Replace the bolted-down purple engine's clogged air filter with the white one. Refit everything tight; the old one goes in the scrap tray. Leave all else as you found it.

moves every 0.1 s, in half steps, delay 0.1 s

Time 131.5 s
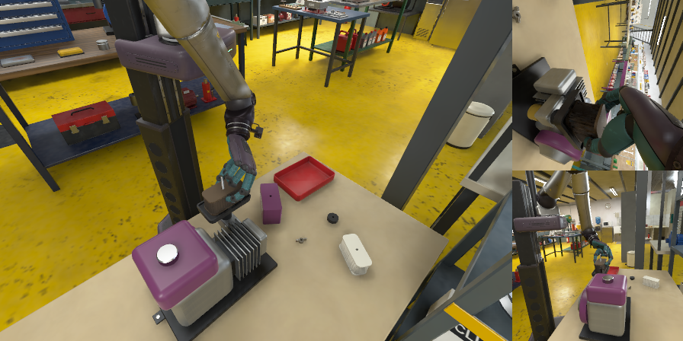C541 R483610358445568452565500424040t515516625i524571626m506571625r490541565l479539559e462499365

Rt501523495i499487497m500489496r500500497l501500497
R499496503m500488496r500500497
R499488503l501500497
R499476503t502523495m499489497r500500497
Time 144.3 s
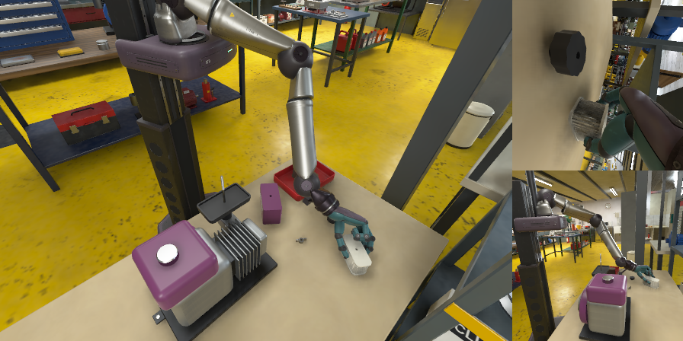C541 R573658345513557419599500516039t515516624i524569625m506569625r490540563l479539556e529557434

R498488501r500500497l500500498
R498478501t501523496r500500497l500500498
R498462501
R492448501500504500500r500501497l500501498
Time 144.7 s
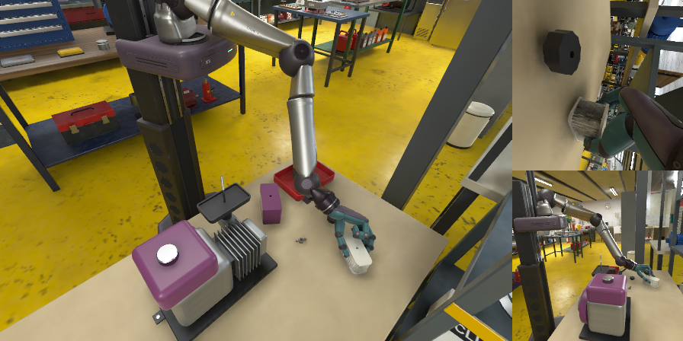C541 R573655345513557419599500516039t515515624i524569625m506569625r490540559l479540553e530554435

R475430502500508500500
R458414505500514500500
R439406507499518498500r499501499l500501499e528400516
R427402509500522500500e523386501
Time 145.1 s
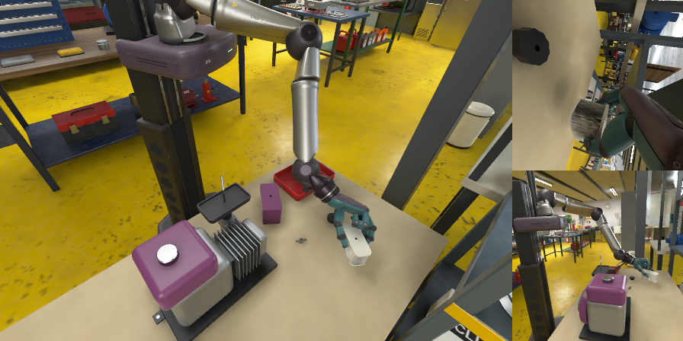C541 R567641346508557418600500509039t515515624i524569625m506569625r490541557l479541552e535541439

R420404511500524500500e516380491
R415406510500528500500r500501499l500501499e511386501
R411410511500532500500e502384493
R411410511500534500500e497394505
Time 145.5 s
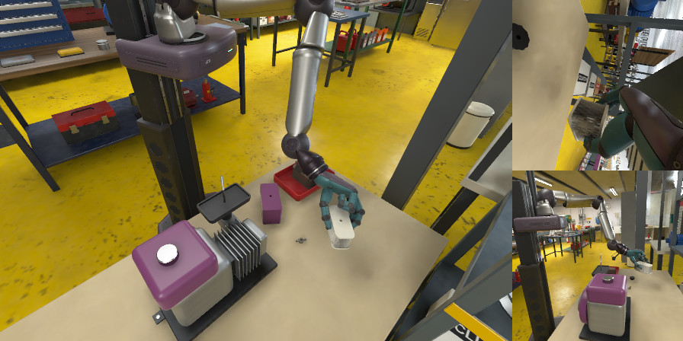C541 R552625348495557418600499494038t515515624i524569625m506568625r490542556l478542551e537520438

R411410510501536502500e493402519
R409414510501538502500
R409414510500542500500
R406416509500542500500e487426540
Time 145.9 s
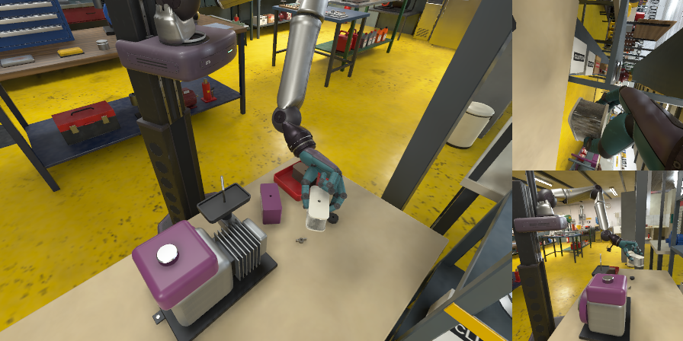C541 R536610350477558422596499472038t515515624i524569625m506568625r490542556l478542551e535503442

R406418509500542500500
R404418508498540501500
R402422510498540501500e481438538
R398424509501536502500e478442536
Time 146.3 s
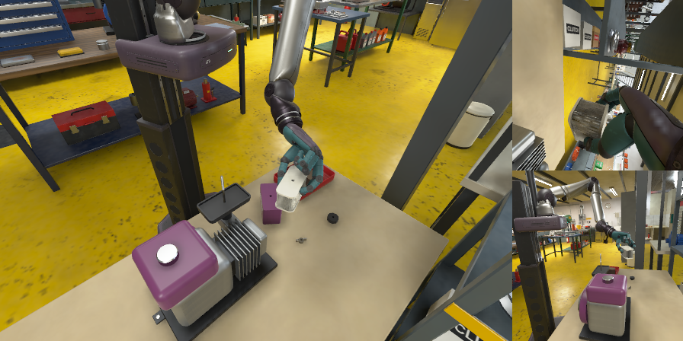C541 R519595352459557429586499449038t515515624i524569625m506568625r490542556l478542551e532491448

R396428510501534502500e476444529
R394430511500532500500e474446519
R390438512500528500500e475448506
R388450511500526500500e479458492
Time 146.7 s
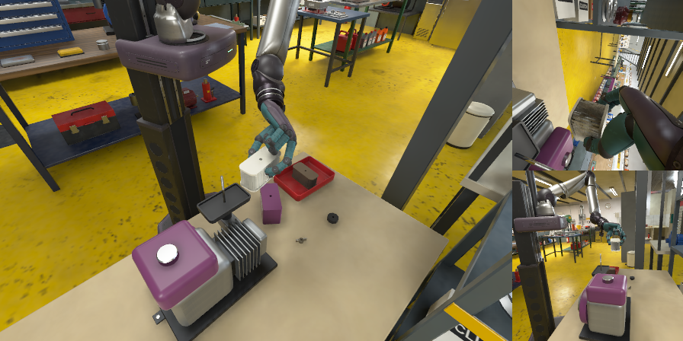C541 R500583355446558439575499434038t515515624i524569625m506568625r490542556l478542551e528481451

R396480510500522500500e490482476
R410508508498518501500t500524495r500501500e506510465
R441530506501512502500e516534470
R467538502501508502500
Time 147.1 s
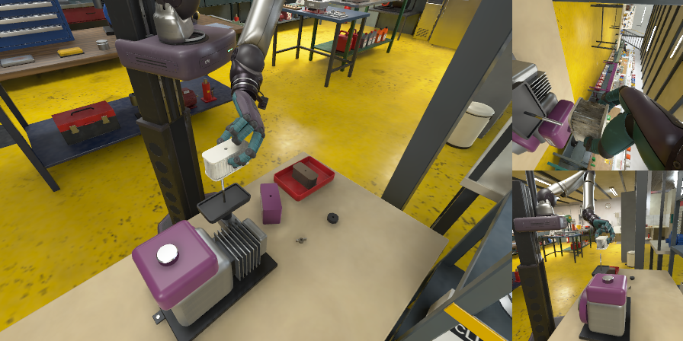C541 R484583356439558445567499425038t515515624i524568625m506569625r490543556l478542551e527480446

R488528502
hold
R498504501
hold
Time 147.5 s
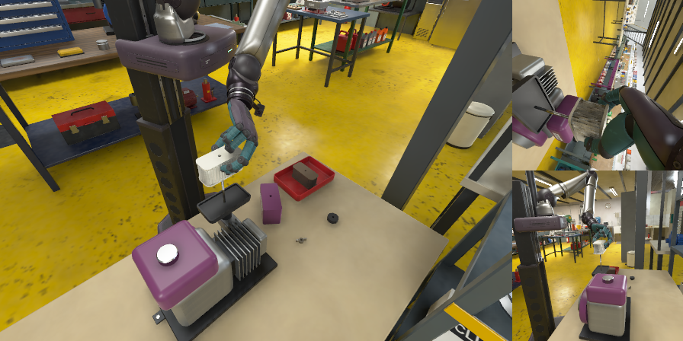C541 R483586357438557446565500424038t514515624i524568625m506569625r490543556l478542551e529484444

hold
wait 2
R497514499
R497530499497500499500
R497546499
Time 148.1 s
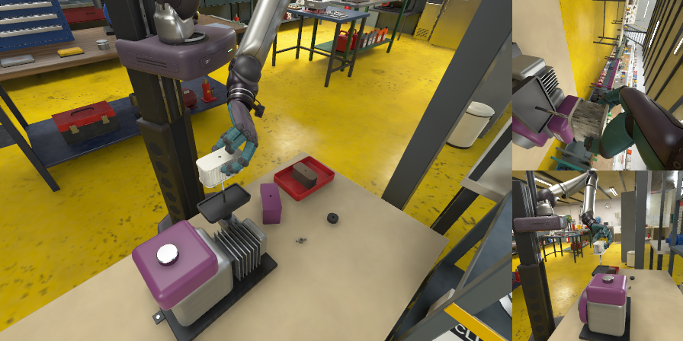C541 R483589357438557446565500424038t514515624i524568625m506569625r490543556l478542551e530486443

R497550499e522558489
R497546499
R498538501
R498528501
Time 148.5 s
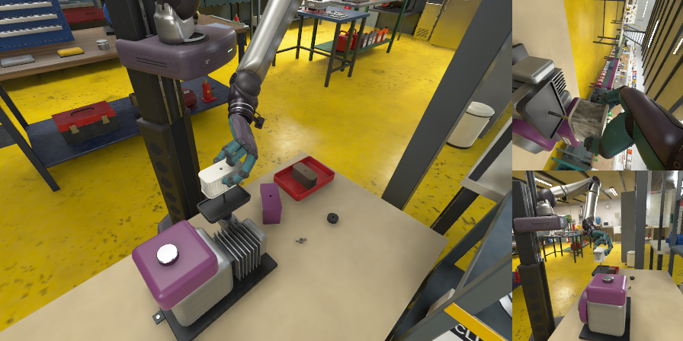C541 R483597357438557446565499424038t514515624i524568625m506569625r490543556l478542551e533495441

R498520501
R498514501
R497512499
R497512499
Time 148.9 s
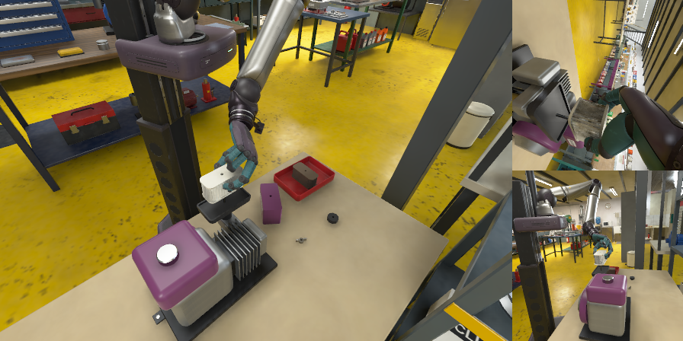C541 R483600357438557446565499424038t514515624i524568625m506569625r490543556l478542551e534499440

R497510499t502523495i498489497
R498506501
hold
hold
